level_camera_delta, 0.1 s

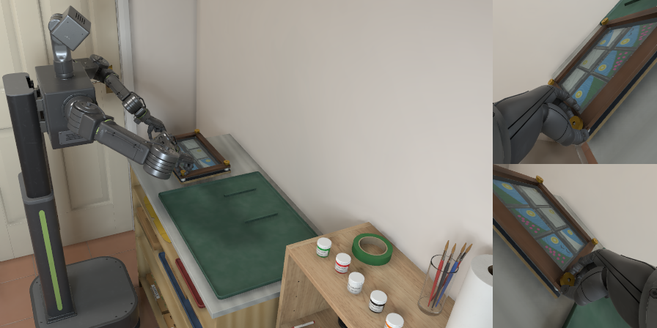R -193 1106 1715, 0 100 0, 79 0 61, 11, tips 20 26 104, 21 57 105, 5 43 100, -9 36 47, -18 35 43. L -342 1105 1987, 1 100 0, -95 0 -31, 30, tips 13 -16 105, 20 -62 105, 3 -55 102, -8 -34 55, -18 -33 50. Base. Camera 2000, 3 52 85, 100 -6 0

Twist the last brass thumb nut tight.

R500500499500500500489t499522491i496479492m500500500r500500500l500500500 L499501499500500501501t500500500i500500500m501498502r500500499l500500500 B500500500
